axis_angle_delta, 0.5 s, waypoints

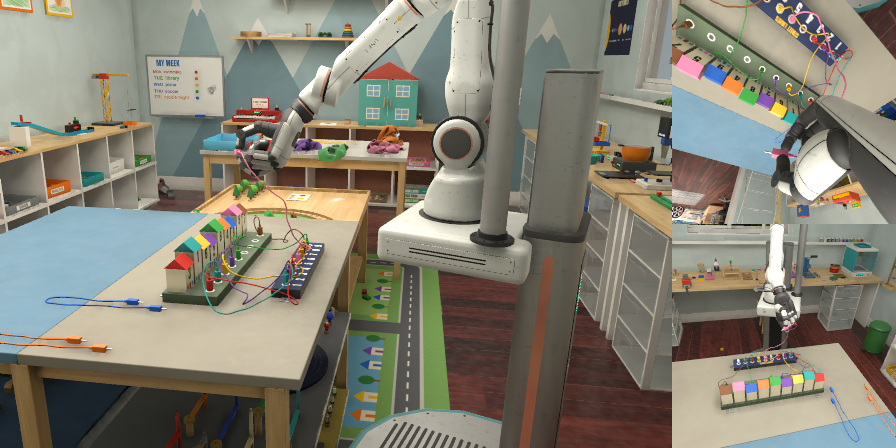R 604 125 1103, 93 35 -14, -21 18 -96, 0, tips 25 52 154, 26 81 157, 9 64 89, -15 61 79, -31 60 72. Base. Camera -274 1303 1338, 43 -86 -28, -89 -45 2

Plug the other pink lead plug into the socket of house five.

position: 2.7 -9.8 -5.0; rotation: 0.66 0.38 -0.66 33.3; thumb: 0.1 1.1 -0.5; index: 0.2 -1.0 -0.5; middle: 0.0 0.0 0.0; ring: 0.0 0.1 0.0; little: 0.1 -0.1 0.1
base: 0.0 0.0 0.0
